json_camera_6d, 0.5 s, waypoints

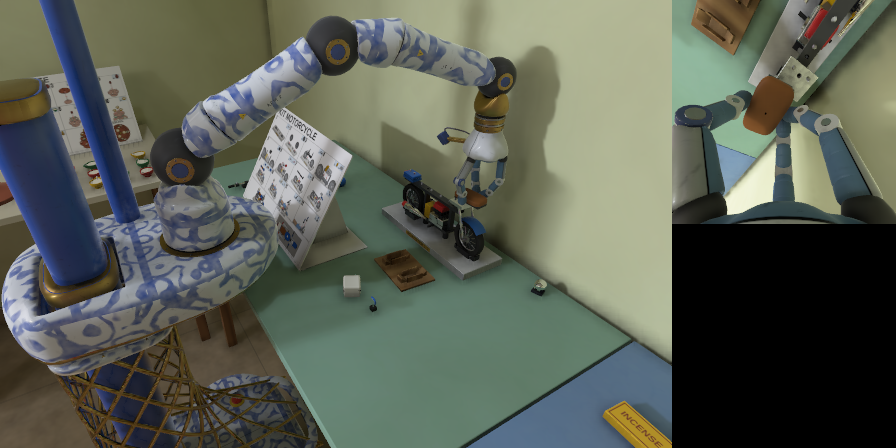R 316 -70 994, 3 84 54, 85 -31 43, 25, tips 0 -48 146, 6 3 145, -6 3 146. Base. Camera 674, -3 -84 -54
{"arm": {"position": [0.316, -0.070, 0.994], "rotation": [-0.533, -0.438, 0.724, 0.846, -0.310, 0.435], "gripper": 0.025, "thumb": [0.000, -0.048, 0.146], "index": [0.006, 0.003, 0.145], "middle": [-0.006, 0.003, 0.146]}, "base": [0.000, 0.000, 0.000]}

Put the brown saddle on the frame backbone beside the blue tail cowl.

{"arm": {"position": [0.317, -0.069, 0.994], "rotation": [-0.532, -0.439, 0.724, 0.846, -0.309, 0.435], "gripper": 0.010, "thumb": [0.000, -0.032, 0.144], "index": [-0.002, -0.007, 0.139], "middle": [0.003, -0.008, 0.138]}, "base": [-0.007, 0.026, -0.001]}
